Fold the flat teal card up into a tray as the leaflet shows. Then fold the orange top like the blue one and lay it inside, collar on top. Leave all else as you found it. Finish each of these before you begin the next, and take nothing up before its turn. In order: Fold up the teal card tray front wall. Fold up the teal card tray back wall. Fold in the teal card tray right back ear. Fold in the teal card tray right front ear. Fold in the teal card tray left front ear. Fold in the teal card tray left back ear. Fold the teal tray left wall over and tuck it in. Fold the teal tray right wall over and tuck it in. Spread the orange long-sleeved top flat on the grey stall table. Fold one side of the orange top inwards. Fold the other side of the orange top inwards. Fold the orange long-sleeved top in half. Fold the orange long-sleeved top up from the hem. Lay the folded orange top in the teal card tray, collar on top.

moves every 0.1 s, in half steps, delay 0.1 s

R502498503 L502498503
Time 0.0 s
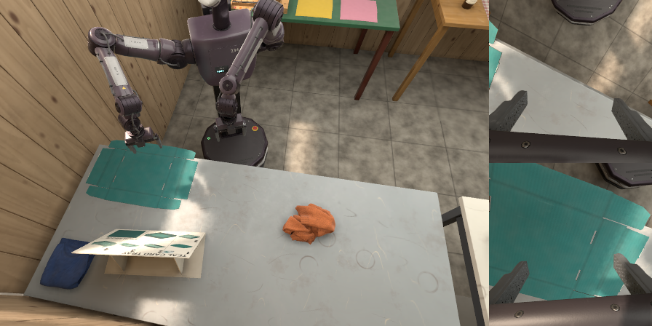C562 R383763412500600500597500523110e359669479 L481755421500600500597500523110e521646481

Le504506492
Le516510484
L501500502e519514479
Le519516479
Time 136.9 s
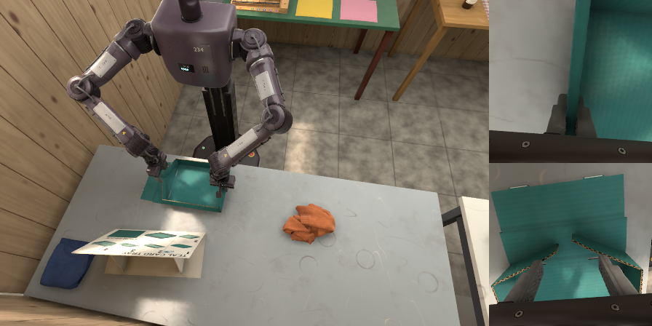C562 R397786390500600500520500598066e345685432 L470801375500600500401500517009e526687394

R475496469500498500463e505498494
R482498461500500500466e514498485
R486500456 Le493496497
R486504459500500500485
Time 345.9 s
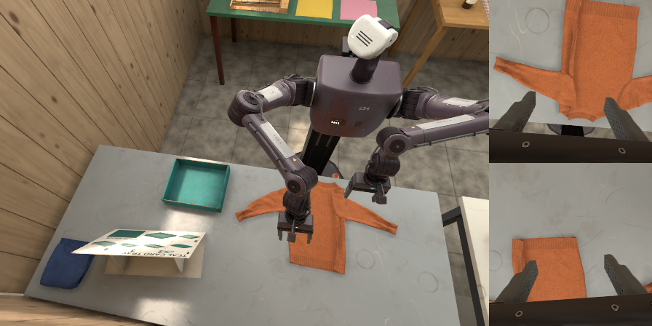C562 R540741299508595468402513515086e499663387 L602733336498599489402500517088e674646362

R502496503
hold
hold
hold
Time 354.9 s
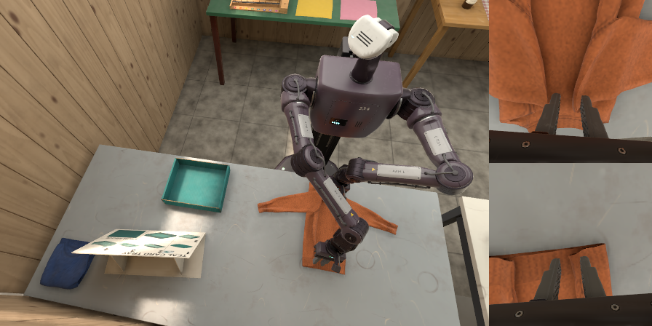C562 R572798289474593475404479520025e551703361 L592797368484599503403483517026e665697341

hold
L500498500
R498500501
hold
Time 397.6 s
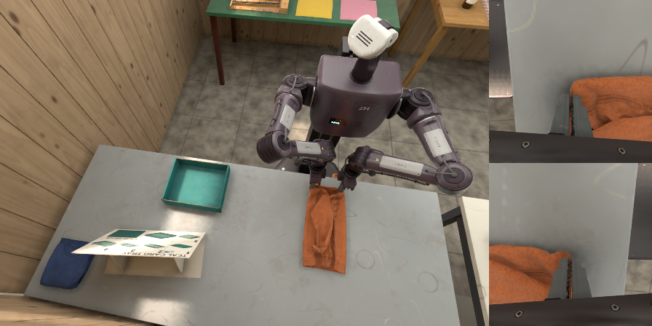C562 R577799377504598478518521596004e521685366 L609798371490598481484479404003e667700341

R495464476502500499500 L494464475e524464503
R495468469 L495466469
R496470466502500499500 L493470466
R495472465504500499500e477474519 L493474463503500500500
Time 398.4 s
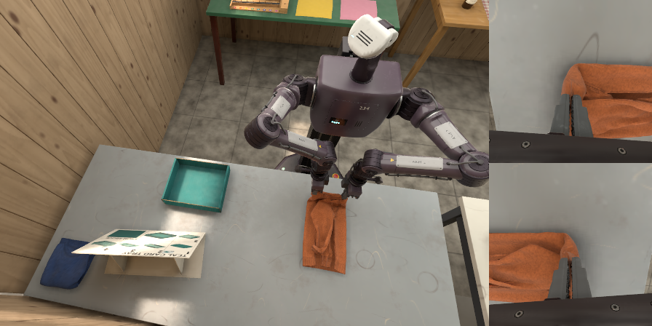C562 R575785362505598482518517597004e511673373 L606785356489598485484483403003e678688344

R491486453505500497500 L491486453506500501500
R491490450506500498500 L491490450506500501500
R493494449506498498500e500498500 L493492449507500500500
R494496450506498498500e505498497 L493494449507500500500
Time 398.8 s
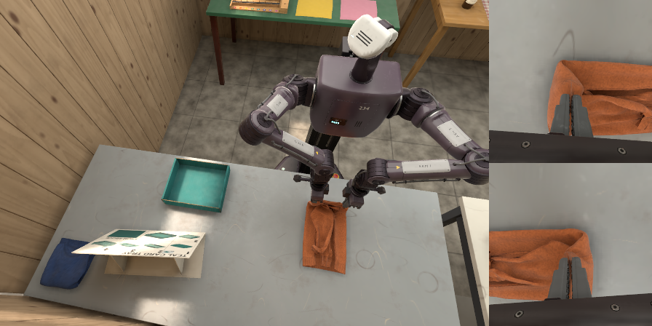C562 R573782351507599486518513597004e508673376 L605782345488599489483487402003e681687345

R491496450506500498500e507502495 L491496450506500501500
R490498451508500497500e507506493 L490498451507500500500e486496498
R490500451508500497500 L490500451509500499500e478496493
R491504450509500496500 L491504450512500499500
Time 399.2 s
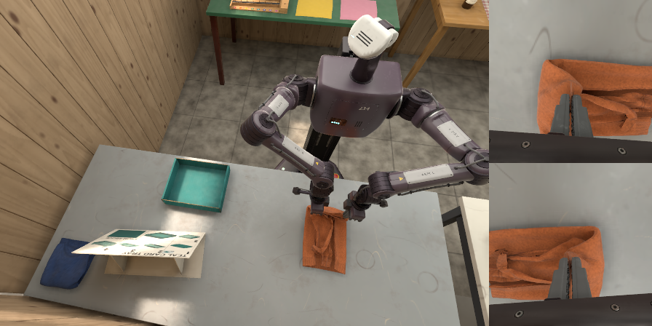C562 R571782339509599492517507598004e509673375 L603782333488599495483493402003e679686344

R491506450512500496500 L493508451512502499500
R493508451512500496500 L494510453512502499500
R493512456510500497500 L493512456512500499500
R492514457509498499500 L493512456509500499500
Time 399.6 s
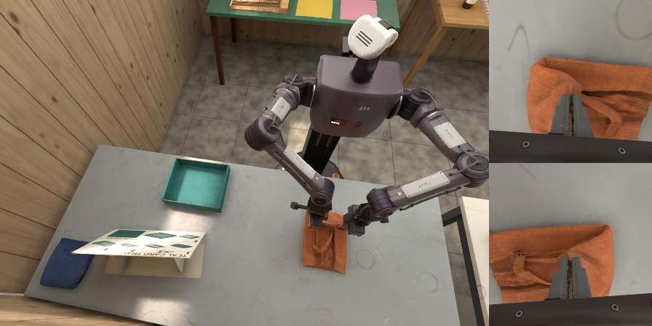C562 R569783327512599501517497598004e513676372 L601783322489599505482503402003e673688343

R492514457508498497500 L494514457507500500500
R493516459508500497500 L493516459507500500500
R494518460506500498500 L491518460507500500500
R493520463506500498500 L493520463507500500500
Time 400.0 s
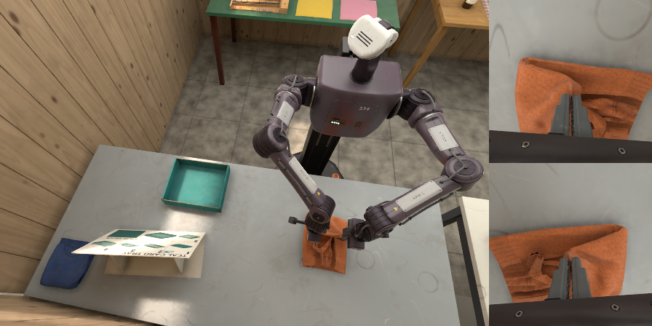C562 R567787317514599508516490598004e520681367 L599787312490599512482510402003e665690341

R493520463506500498500e542544480 L496522463507500500500
R493520463506500498500e548550481 L495520465504500499500
R493520466506500498500e553552482 L495520465504500499500
R492520469504500499500e560554487 L496518466504500499500
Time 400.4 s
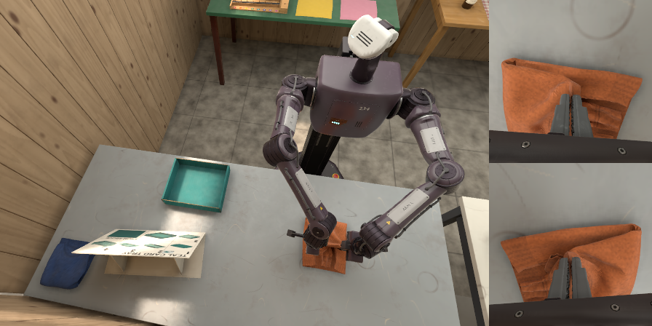C562 R566792308515598513516484597004e528689363 L598792303490598517482515403003e654694340

R494522470503500498500e568552489 L495520469504500499500
R495526472503500498500e577558494 L496524473504500499500
R497524478502500499500e575562498 L495524479503500500500
R500512490e549544500 L497514490
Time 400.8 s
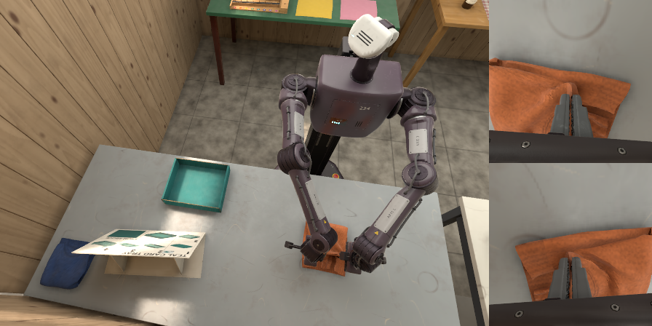C562 R564797300517597517516480597004e542699361 L597797295490597522482520404003e638701342

R499500498500500500500e523518501
Re510508500
R500498507
L502498506500500500500
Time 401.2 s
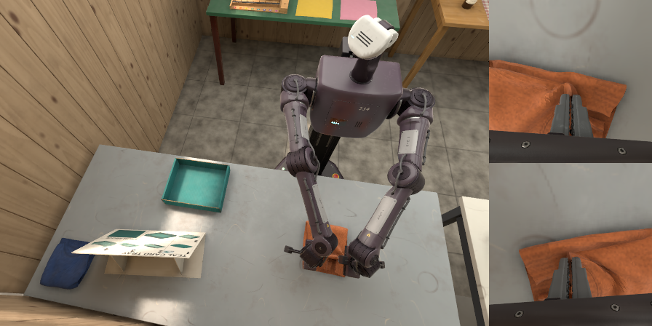C562 R564799298517597518515479597004e547704361 L596799293490597522482520404003e633705345

hold
hold
hold
L505498507
R499498508 L506498508
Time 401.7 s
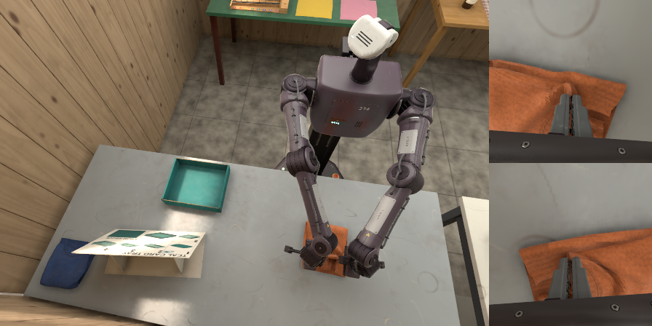C562 R564799298517597518515479597004e547704361 L596799293490597523482521404003e632705345

R498496511 L507498510
L507498510
hold
L506498508
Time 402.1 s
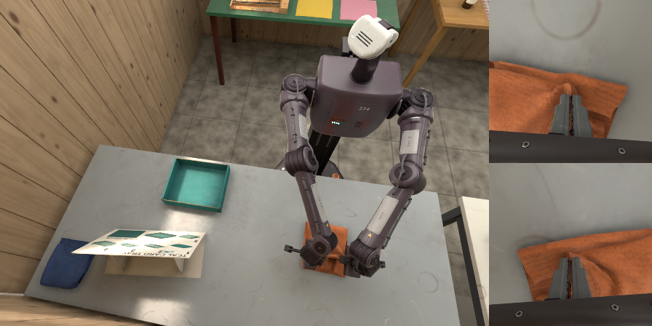C562 R564799299517597518515479597004e546703361 L596799293490597523482521404003e634704344

hold
hold
hold
R497498500497500502500 L500498500496500501500
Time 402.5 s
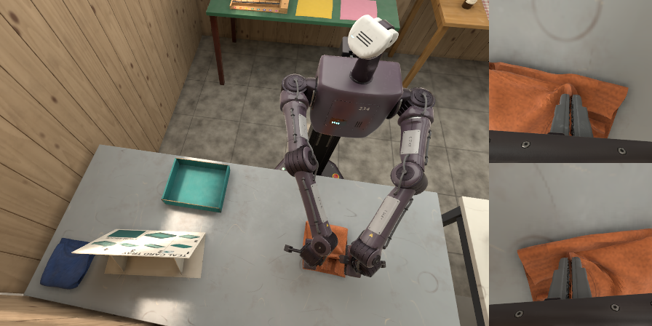C562 R564799299517597518515479597004e546703361 L597799293490597523482520404003e635704344

R497498492492500503500 L500498493493500500500
R497500492491502501500 L501500492491500501500
R497500495491502501511 L501500494491500501512
R497500500 L502498499
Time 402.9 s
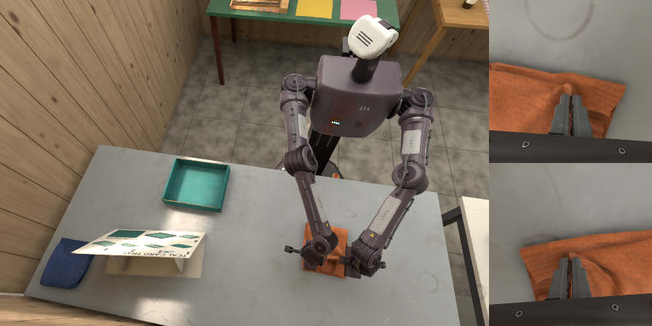C562 R564799297516598514516484597004e545703361 L596799291489598518482516403003e636704343

L502498503498500501500
R499498506
hold
hold
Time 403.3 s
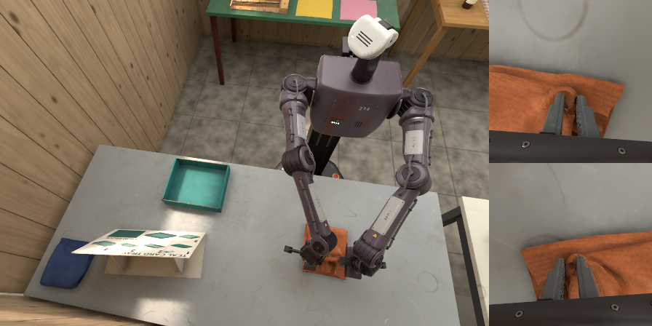C562 R563799296516598512516486598015e544702361 L596799290489598516482514403015e638703343

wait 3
L502498506
L500498507
hold
L500498507
hold
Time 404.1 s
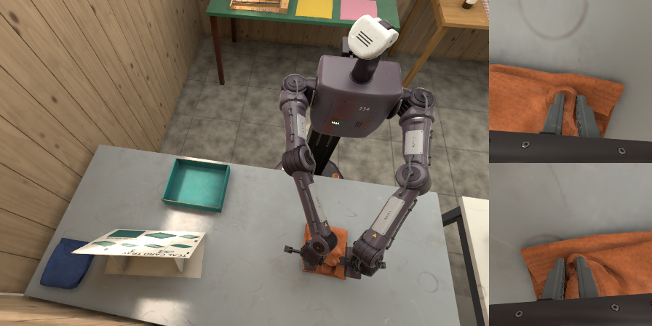C562 R564799296516598512516486598015e544702361 L596799290489598516482514403015e638703343

hold
hold
R499498506497500500505 L503498505500500500505
R499494498496500501500 L500494497496500501500
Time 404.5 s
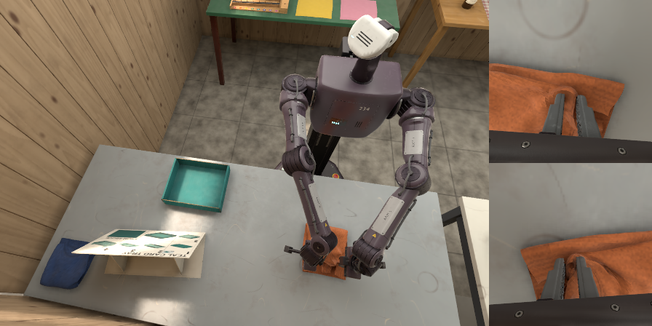C562 R564799296516598511516486598015e544702361 L596799290489598516482514403015e637703343

R497490490493500500509 L497490490491500501509
R497490485490500503500 L500490486490498503500
R494492482488502504511 L500492483487498502511
R495494479487502502500 L498492480487498502500
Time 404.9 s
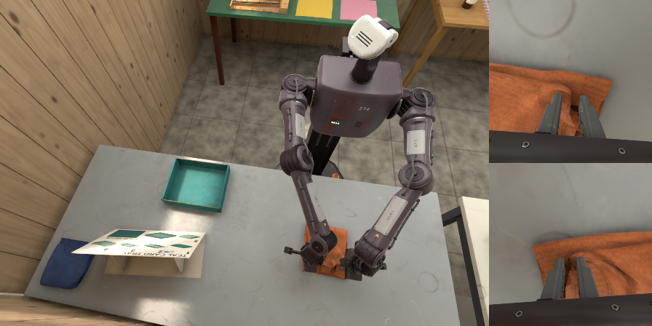C562 R563798292514599505517492598015e542701361 L595798286487599510482507402026e639702342

R493494476484502502513 L497494475487498502500
R493494473484502502500 L495496472485500503500
R495496472482500503500 L495496472482500503504
R493496473483500504500 L495494472481498504500
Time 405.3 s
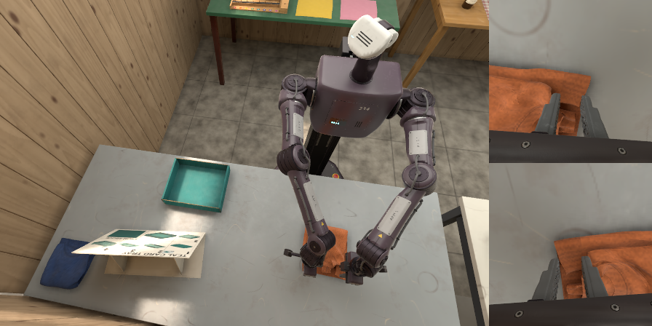C562 R562797285513599494518504598028e540700361 L594797279486599499483496402030e641702342

R494488475483502504512 L497488475482498503510
R499468488488502501500 L499468488
R498448501496500501511 L502448499496500501511
R497442507500500500500 L500442507498500501500
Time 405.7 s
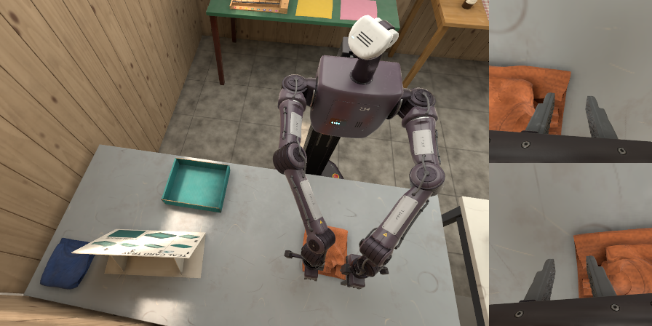C562 R561792280511598484518514597047e536698362 L593792274484598489484486402047e645699341

R501442509502500499507 L503444508500500500507
R498444511 L506444508504500499500
R494444516504500499508 L510444515507500500508
R490444527507500500500 L515444521506500498500
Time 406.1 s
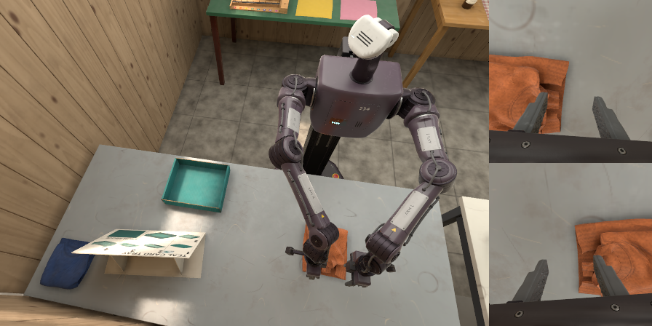C562 R561780281511598485518513597065e532690362 L594780275484598490484488402065e649692341

R490444534509498499509 L522444528506500498509e521466502
R484446543508500497500e475460513 L530444535507500500500e532462504
R480448551506500498507 L536448541507502500507
R476452556507498500500 L541452544506502498500
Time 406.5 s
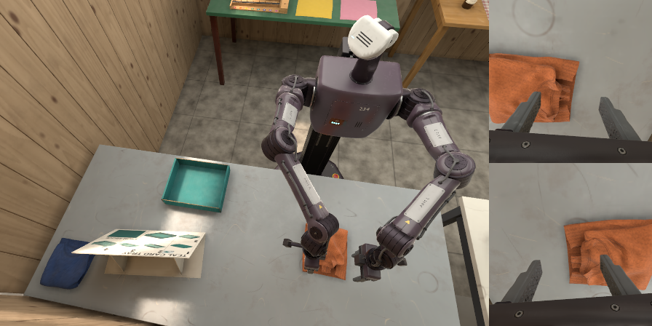C562 R557768289512599490518508598081e526681365 L599768281485599495484492402081e657684341

R476456559507500500507 L542456546506500498507
R474460560506500498500 L545460546506500498500
R472466561506500498506 L547464550506500498506e547466518
R472470564507500500500 L549470551507500500500e547466521
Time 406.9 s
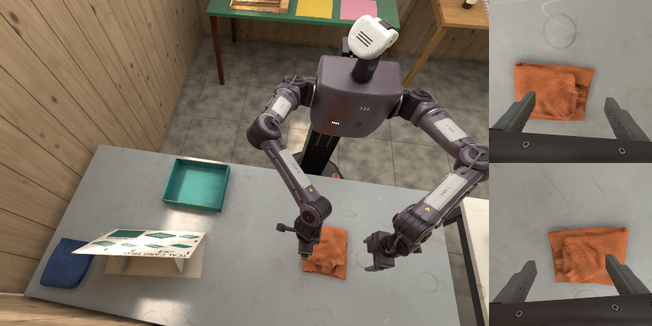C562 R552758301513599494518503598095e514673372 L609758291486599499483496402095e670677344

R474474560 L546474548507500500500e541474520
R485484538 L528484529
R495496513502500499500
L500502500
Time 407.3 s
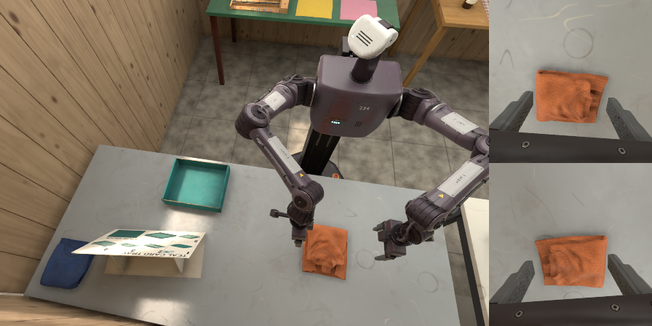C562 R547754311513599496518501598095e504669379 L617754299486599502483499401095e680671348

hold
hold
hold
R502496503
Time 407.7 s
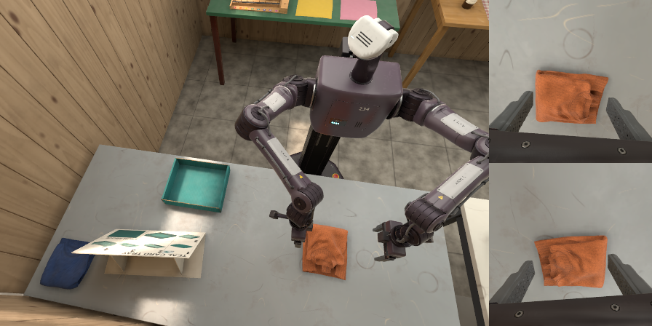C562 R547754311514599497518500598095e505669379 L617754299486599502483500401095e680671348

L498496501
R500498500 L500498500
hold
hold
